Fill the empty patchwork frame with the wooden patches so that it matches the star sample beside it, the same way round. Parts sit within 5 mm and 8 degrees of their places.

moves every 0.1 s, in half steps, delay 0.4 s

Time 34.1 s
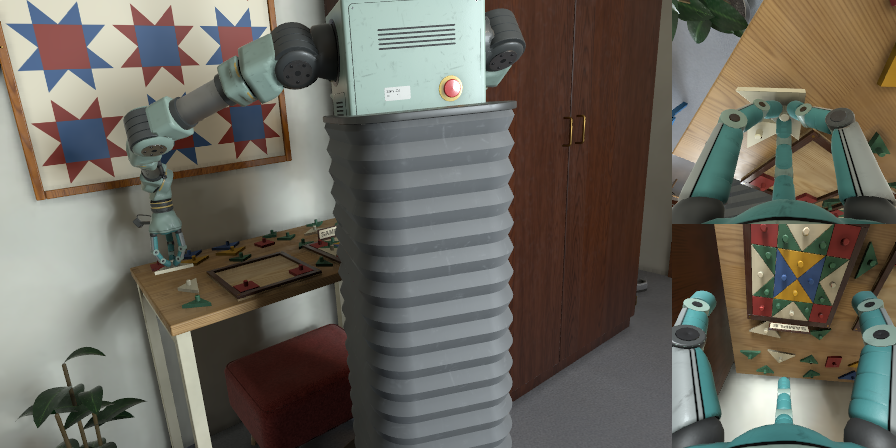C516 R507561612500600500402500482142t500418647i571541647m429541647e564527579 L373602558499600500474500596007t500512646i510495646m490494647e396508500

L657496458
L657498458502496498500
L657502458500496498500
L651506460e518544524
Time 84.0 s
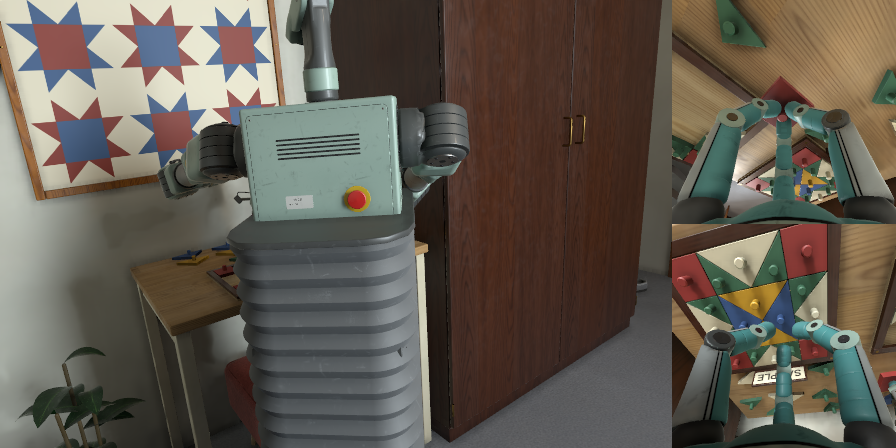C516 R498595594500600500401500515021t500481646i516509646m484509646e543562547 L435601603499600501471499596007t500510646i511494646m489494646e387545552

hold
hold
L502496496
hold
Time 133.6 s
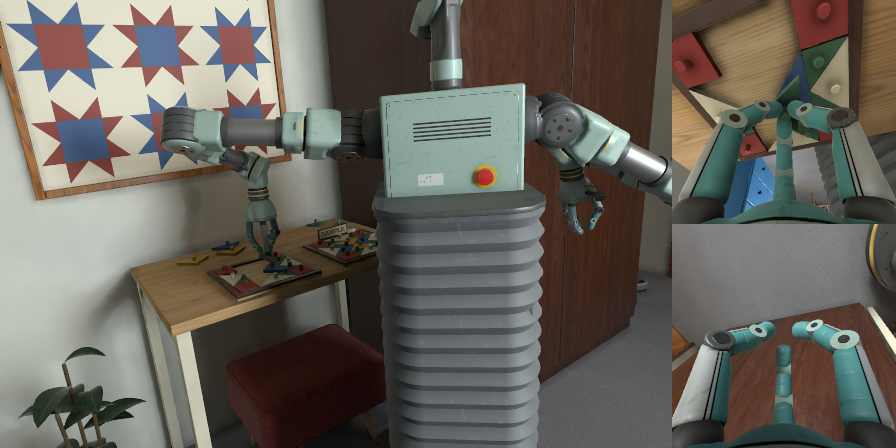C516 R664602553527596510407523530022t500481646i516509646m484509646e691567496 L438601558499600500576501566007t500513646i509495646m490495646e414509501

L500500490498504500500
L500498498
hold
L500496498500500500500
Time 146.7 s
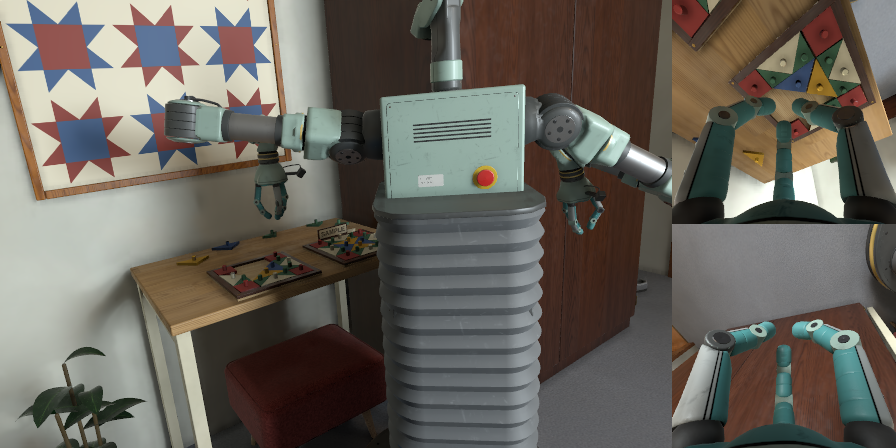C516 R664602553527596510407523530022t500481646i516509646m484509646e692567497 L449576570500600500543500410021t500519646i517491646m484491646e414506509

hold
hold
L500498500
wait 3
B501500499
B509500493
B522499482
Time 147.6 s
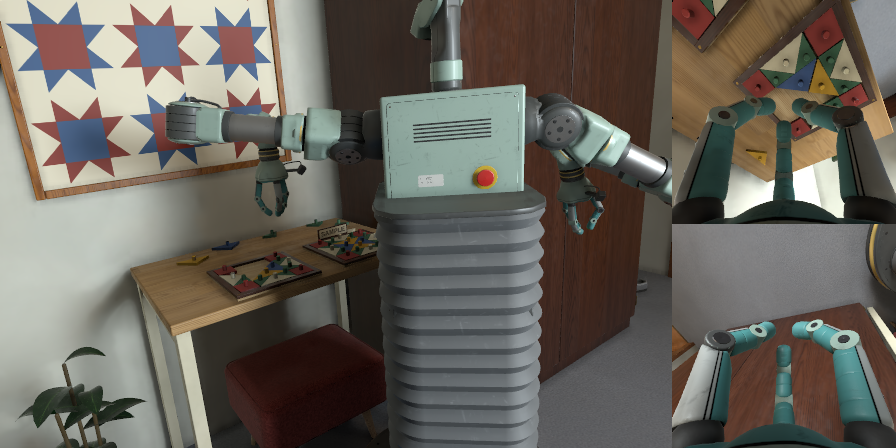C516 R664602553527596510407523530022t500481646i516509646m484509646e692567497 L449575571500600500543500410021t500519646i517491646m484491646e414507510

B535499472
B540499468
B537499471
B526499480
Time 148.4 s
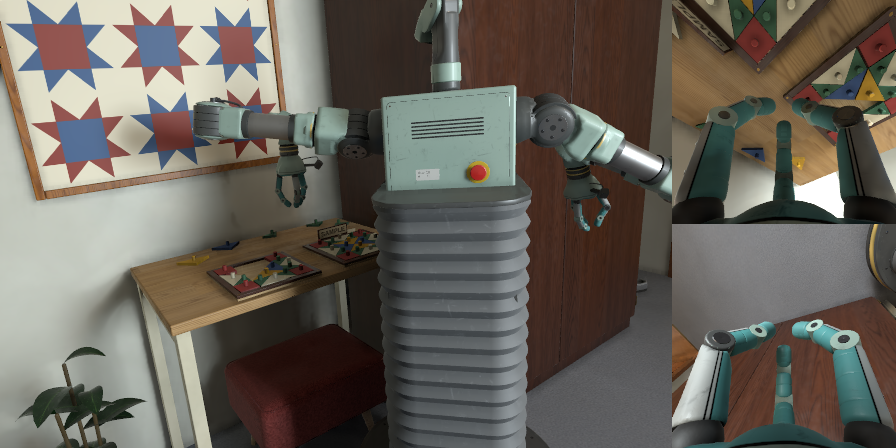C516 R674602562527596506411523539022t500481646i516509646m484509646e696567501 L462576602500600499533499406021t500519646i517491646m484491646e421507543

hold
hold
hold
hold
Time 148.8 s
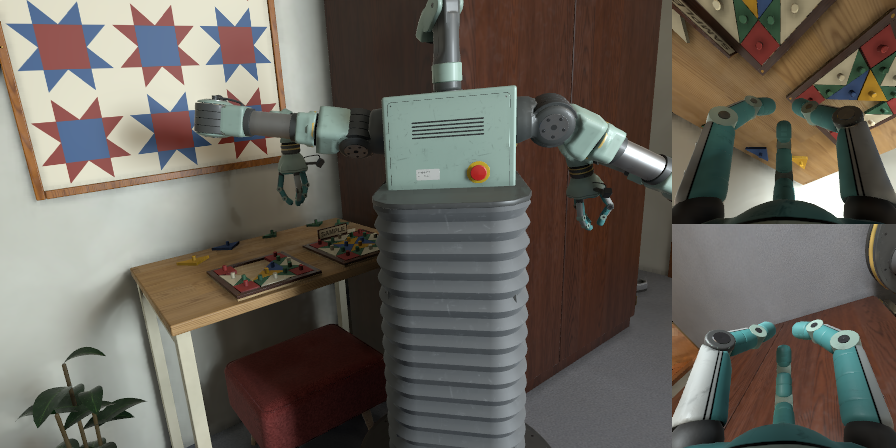C516 R674601558528596508411523540022t500481646i516509646m484509646e696567500 L461575598500600501534501406021t500519646i517491646m484491646e421506542

hold
hold
hold
hold
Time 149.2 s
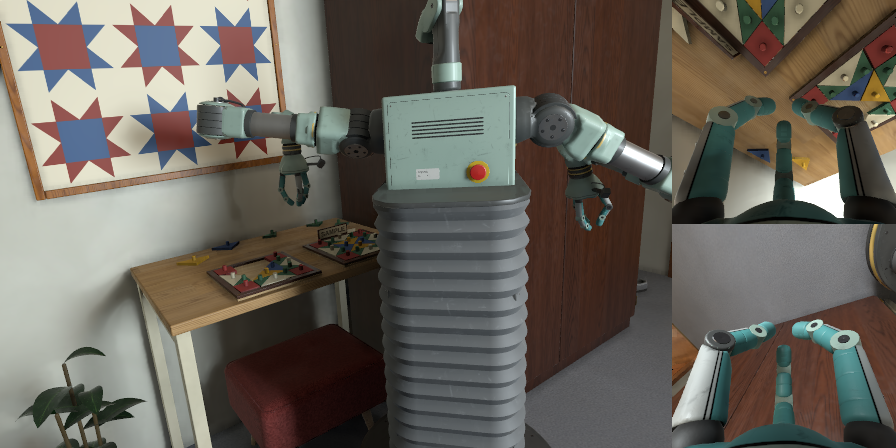C516 R674602560527596507411523540022t500481646i516509646m484509646e696567501 L462575600500600500533500406021t500519646i517491646m484491646e421507543

R500500500 L500500498
R500510498e500512500 L500510498e500514502
R500528496e500530500 L500526496e500530502
R500546496e498548500 L500546498e500548502
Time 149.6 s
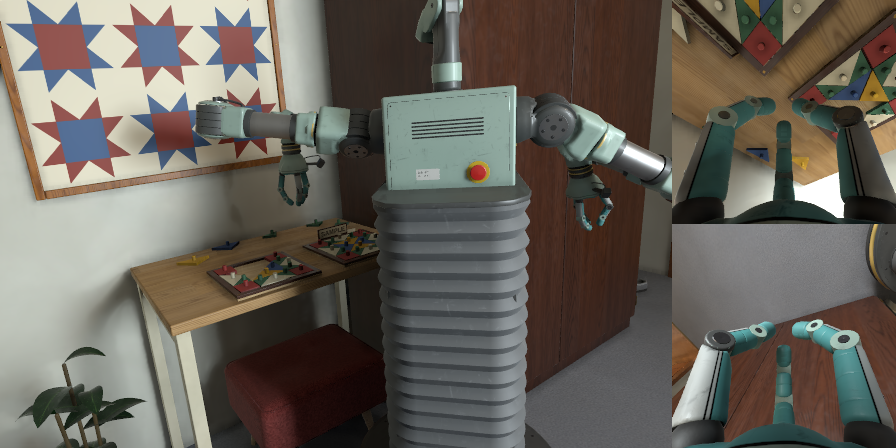C516 R674602560527596507411523540022t500481646i516509646m484509646e696567501 L462575600500600500533500406021t500519646i517491646m484491646e421507543

R500558498e496560498 L500558498e500556504
R500558498e496560498 L500558498e500556504
R500556498e498556498 L500554498e500554502
R500548498e502550502 L500546498e500552502
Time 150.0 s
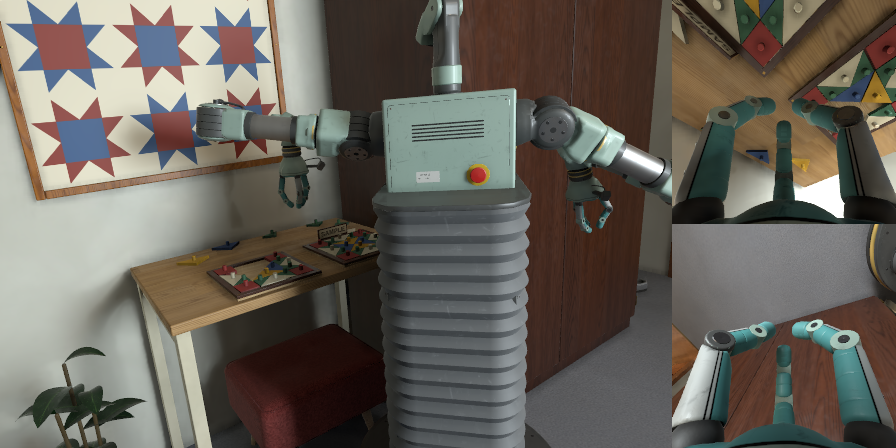C516 R674605560527596507411523540022t500481646i516509646m484509646e696568501 L462578600500600500533500406021t500519646i517491646m484491646e421508543

R500534498e506538506 L500534496e500548500
Re506522506
hold
hold
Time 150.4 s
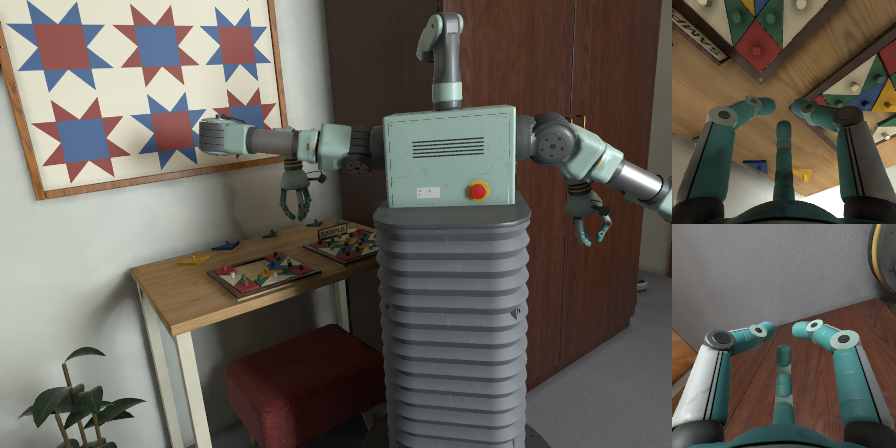C516 R674615560527596507411523540022t500481646i516509646m484509646e695578500 L462588600500600500533500406021t500519646i517491646m484491646e421517543

L500498498
hold
hold
L514498514500492500500
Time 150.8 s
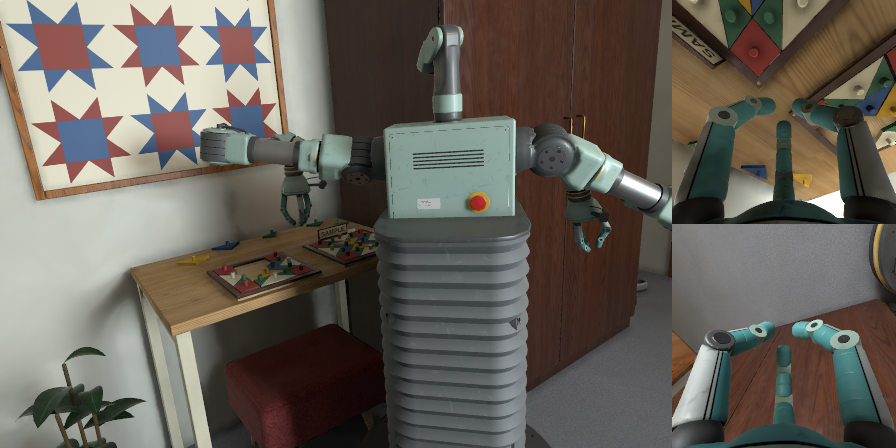C516 R674618560527596507411523540022t500481646i516509646m484509646e696583501 L462592600500600500533500406021t500519646i517491646m484491646e421523543

L529498534500482500500
L555498565500470500500
L571500587500460500500
L584500601500456500500
L590500607500452500500
L594496607500452500500
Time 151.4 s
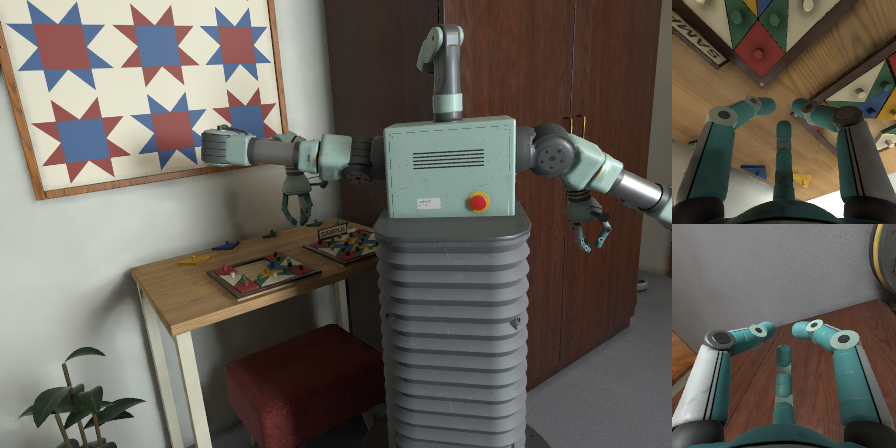C516 R674618560527596507411523540022t500481646i516509646m484509646e696583501 L465592603500600500539500408021t500519646i517491646m484491646e422529550

L594498607500452500500e588558635
L590506603502454500500e586526617
L585522599502458500500e581508599
L567548581502466500500
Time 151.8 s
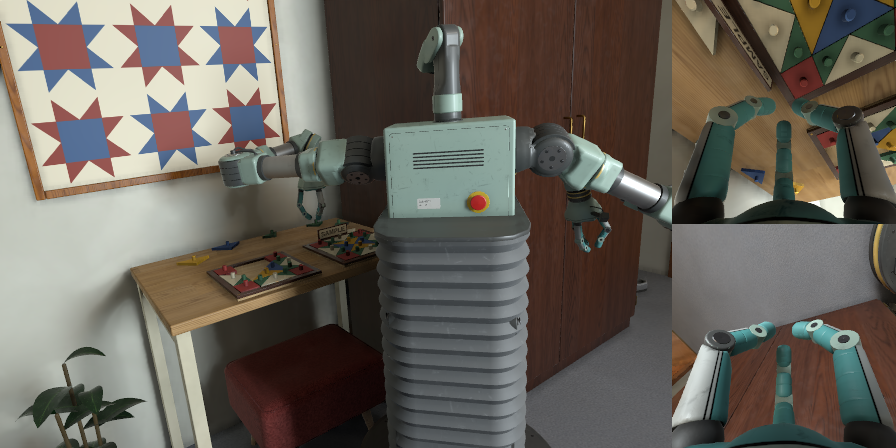C516 R674618560527596507411523540022t500481646i516509646m484509646e696583501 L476592618500600500558500418021t500519646i517491646m484491646e428545569

L549570559502478500500
R500498498 L528560530502488500500
L512534512
hold
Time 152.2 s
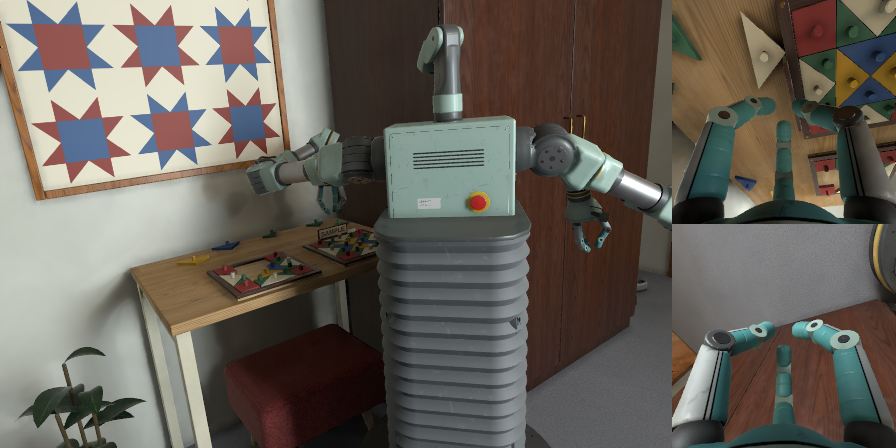C516 R674618560527596507411523540022t500481646i516509646m484509646e696583501 L491593636500600499578500437021t500519646i517491646m484491646e442553590

hold
hold
L498516498
L498532498
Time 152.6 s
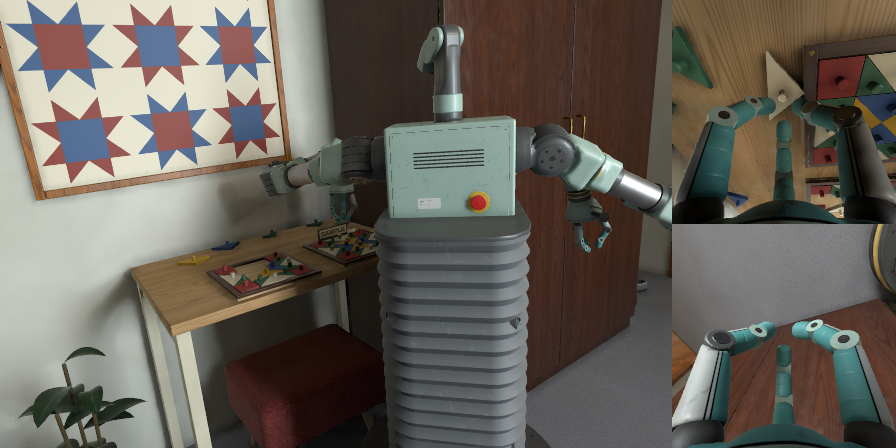C516 R674618560527596507411523540022t500481646i516509646m484509646e696583501 L498603644500600500584500445021t500519646i517491646m484491646e449557596

L498546496
L500546498t500497500i497502500m503502500
L500538498t500496500i496502500
L500524498t500496500m503502500
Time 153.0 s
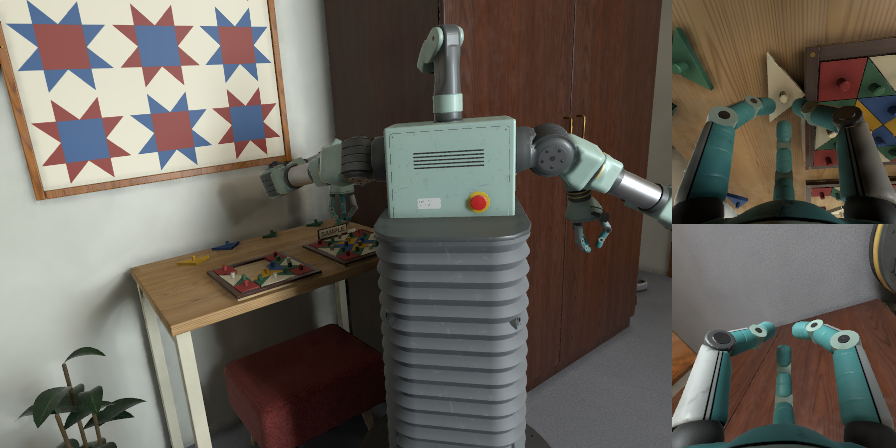C516 R674618560527596507411523540022t500481646i516509646m484509646e696583501 L498604644500600500584500445021t500519646i517491646m484491646e449558595

L500512498t500496500i496502500m504502500
Lt500496500i496502500
Lt500496500i496502500m504502500
L498496498t500500499i499501500m501501500
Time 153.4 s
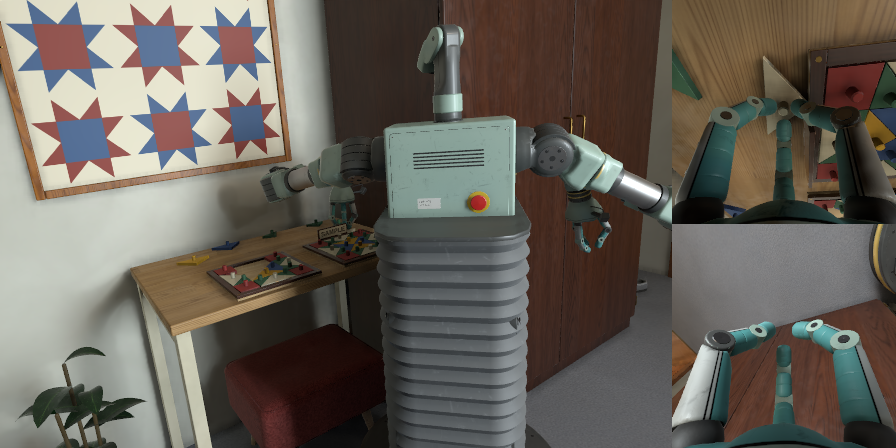C516 R674618560527596507411523540022t500481646i516509646m484509646e696583501 L498612644500600500584500445015t500515646i514492646m486492646e449562594

L498482498t500497498i495503497m505503497
L498462498t500494496i491506494m509505494
L500440498t500492496i489506493m510506493
L500428498m509505494
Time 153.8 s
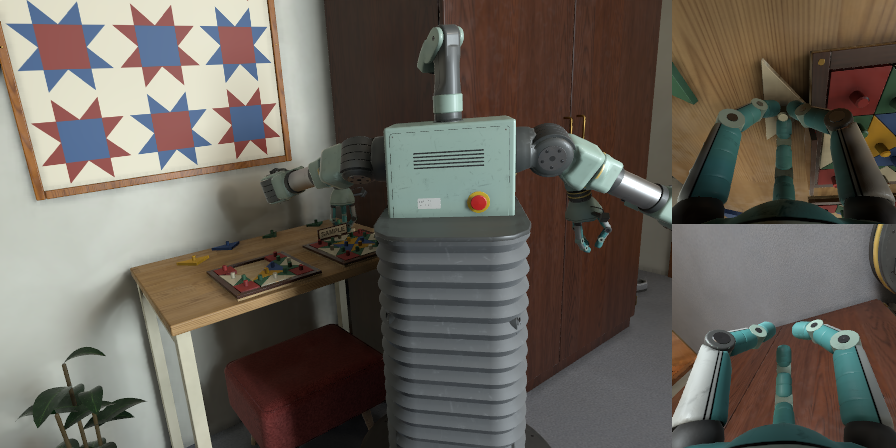C516 R674618560527596507411523540022t500481646i516509646m484509646e696583501 L498613644500600500584500445010t500512647i511493647m489493647e449562594

L500426498i490505495m509505495
L498434496m509504495
L484450482i491506495
L465468463500498500500
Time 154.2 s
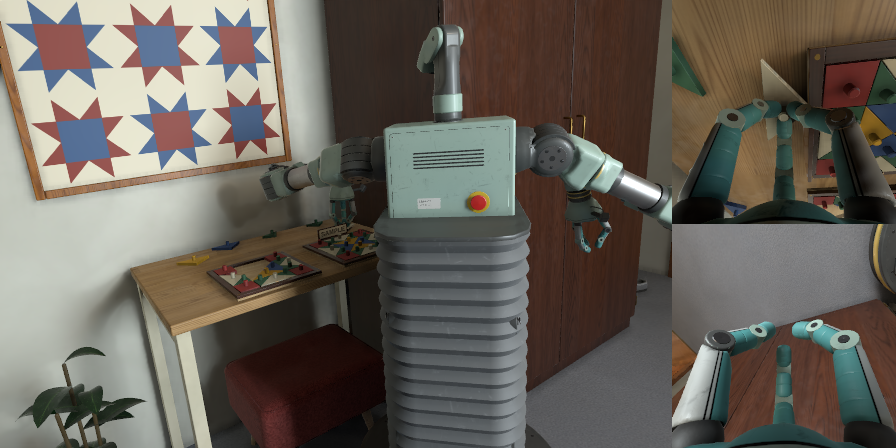C516 R674618560527596507411523540022t500481646i516509646m484509646e696583501 L498607644500600500584500445008t500512646i510494646m490495645e448560595

L435484437e443492439
L409492415500494500500e421484409
L393496400
L388496394498494500500
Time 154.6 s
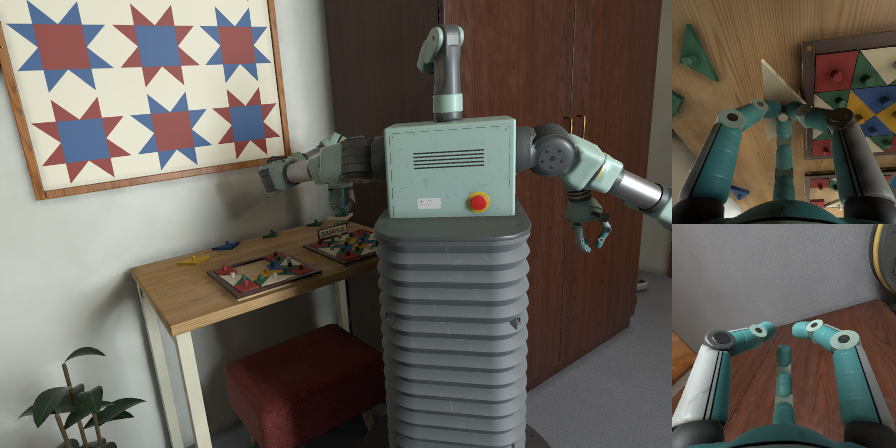C516 R674618560527596507411523540022t500481646i516509646m484509646e696583501 L496597643500600500584500445008t500512645i511494646m490494645e448554595

L388496392498494500500
L388498390498492500500
L388498390
L388496390500494500500
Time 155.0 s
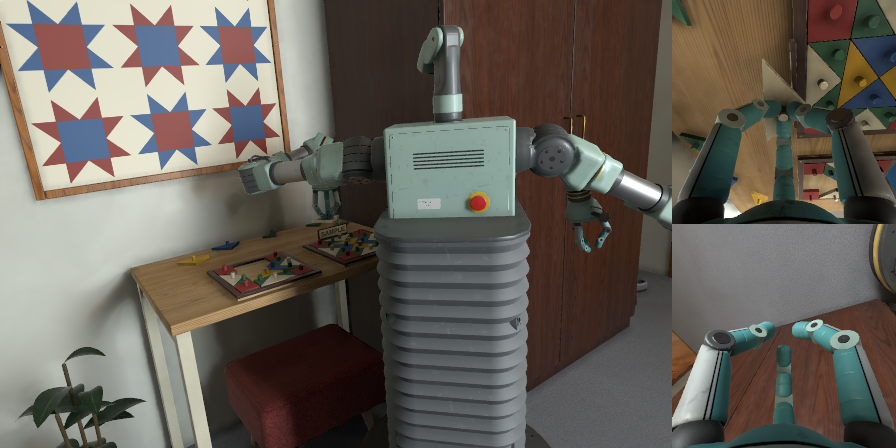C516 R674618560527596507411523540022t500481646i516509646m484509646e696583501 L482596629500600501585500448008t500512645i511494646m490494645e436550582

L386496390500494500500
L386496392500492500500e496408354
L386504392500492500500e506428364
L388512392500494500500e512448372
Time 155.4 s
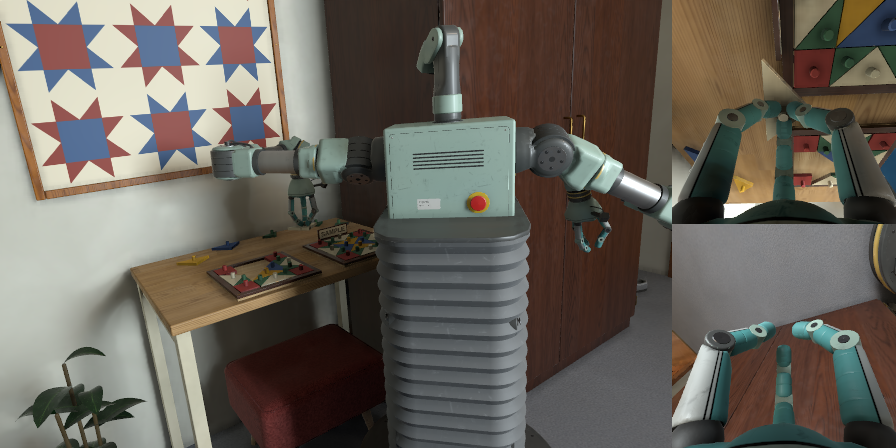C516 R674618560527596507411523540022t500481646i516509646m484509646e696583501 L462596611500600500587500451008t500512645i511494646m490494645e423536557

L390524394500494500500
L397532400500494500500
L415532419
L439526439
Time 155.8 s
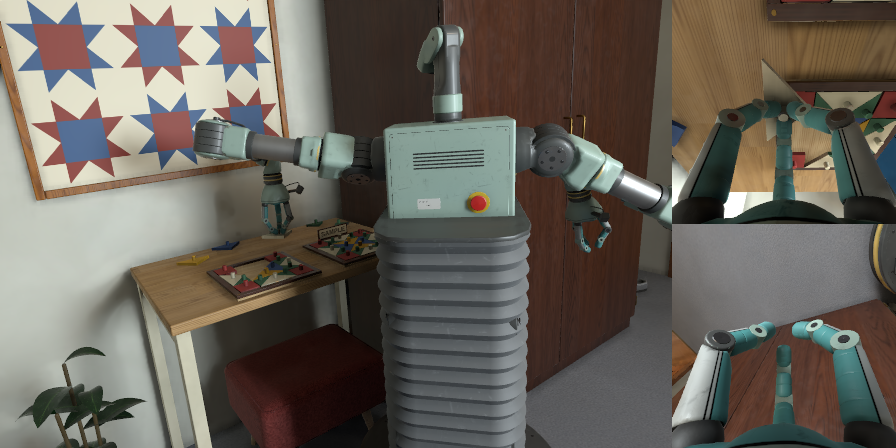C516 R674618560527596507411523540022t500481646i516509646m484509646e696583501 L441597591500600500589500455008t500512645i511494646m490494645e422516527

L465514465500498502500
hold
hold
hold
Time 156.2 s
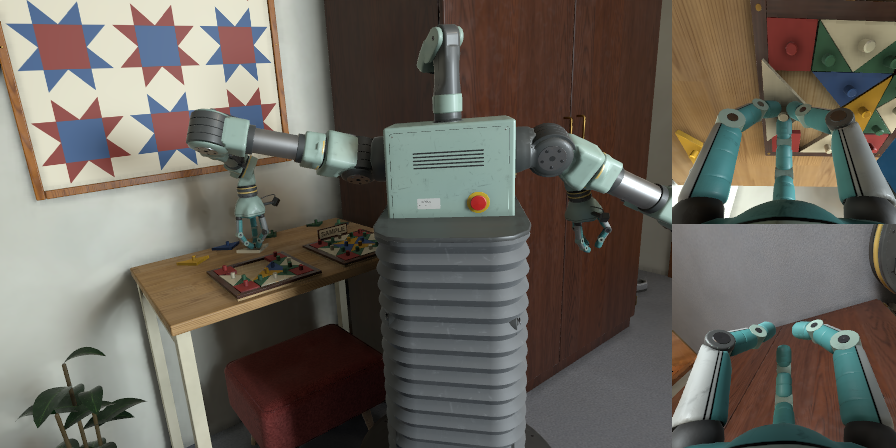C516 R674618560527596507411523540022t500481646i516509646m484509646e696583501 L427602578500600500590500457008t500512645i511494646m490494645e424513515

hold
L502510498
L502522498500502500500
L504530498
L502530498e494518506
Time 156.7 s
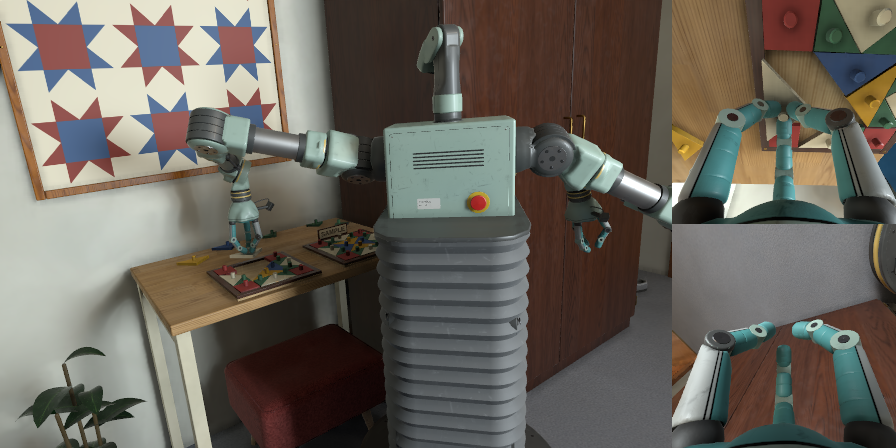C516 R674618560527596507411523540022t500481646i516509646m484509646e696583501 L424604575500600500591500458008t500512645i511494646m490494645e425513512

L502524498e494518504
L500518498
L500512500
L498510500
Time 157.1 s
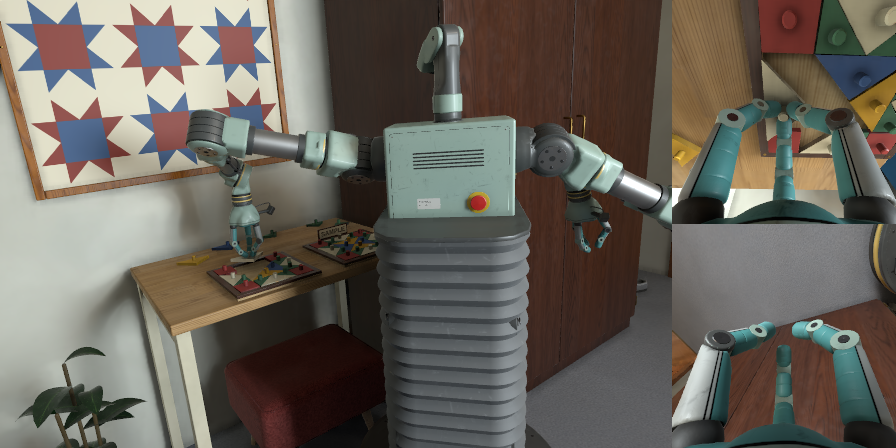C516 R674618560527596507411523540022t500481646i516509646m484509646e696583501 L424608575500600500590500457008t500512645i511494646m490494645e424514514

L498508500t500493497i490506494m508505496
hold
hold
hold
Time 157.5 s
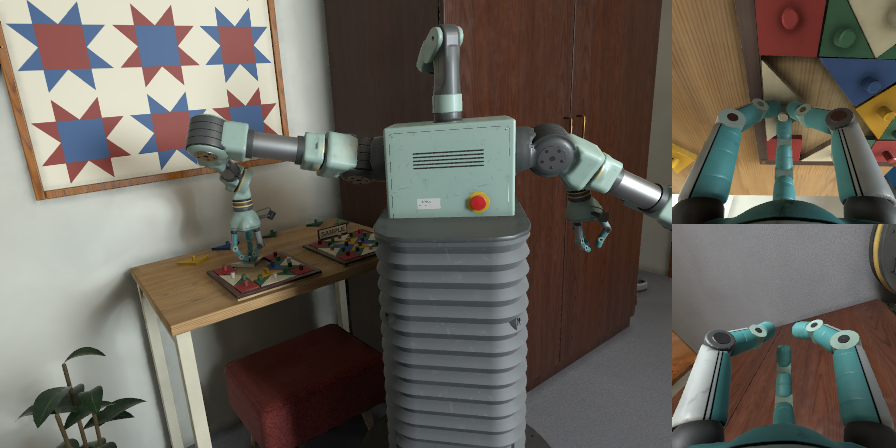C516 R674618560528596507411523540022t500481646i516509646m484509646e696583501 L424611575500600500590500457008t500512645i511494646m490494645e424516514

Lt500495498i492505496m507504497
Lt500498499i497502499m502501499
L500496498t500501500i501500500m499500500
Lt500502500i502499500m498499500
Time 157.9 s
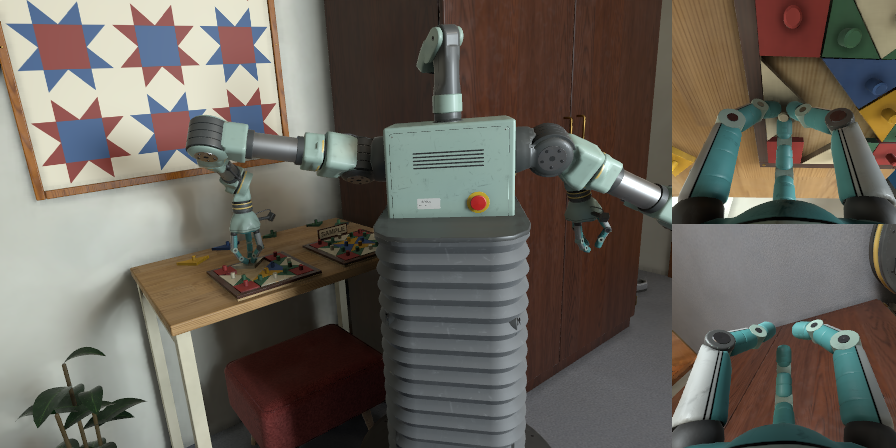C516 R674618560527596507411523540022t500481646i516509646m484509646e696583501 L424612575500600500590500457010t500513646i511494647m489494646e423517515

Lt500503500i503498500m497498500
Lt500504500i503498500m497498500
Li503498500m497498500
Lt500503500
Li502499500m498499500
Lm499499500
hold
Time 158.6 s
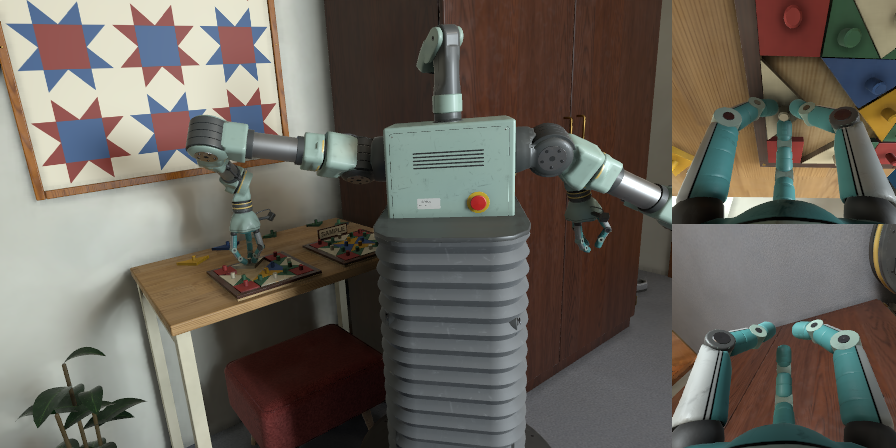C516 R674618560527596507411523540022t500481646i516509646m484509646e696583501 L424612575500600500590500457016t500516646i514492646m486492646e423517515

hold
L502480500
L502464508500498500500
L503448536502494500500
L505442572502488500500
L508452612504484500500e485522578
L512466640504480500500e482540608
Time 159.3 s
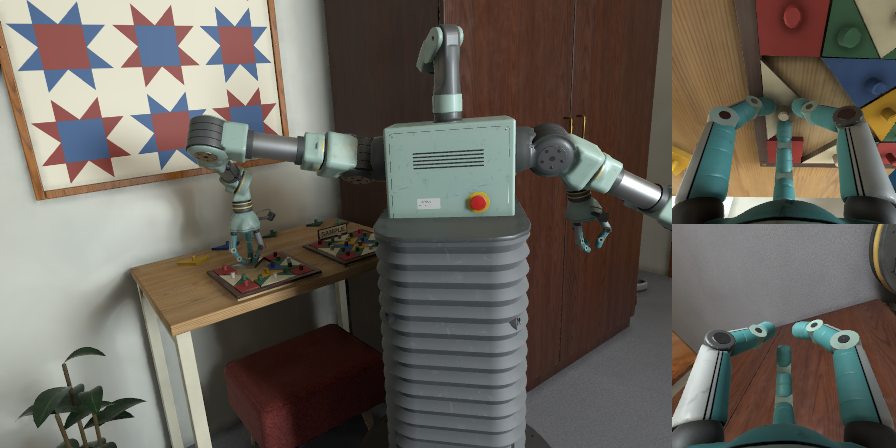C516 R674618560527596507411523540022t500481646i516509646m484509646e696583501 L424611575500600500590500457021t500519646i516491646m484491646e423517515

L514482656504478500500e484558628
L514490662504478500500
L514494664504478502500
L514498664504478502500
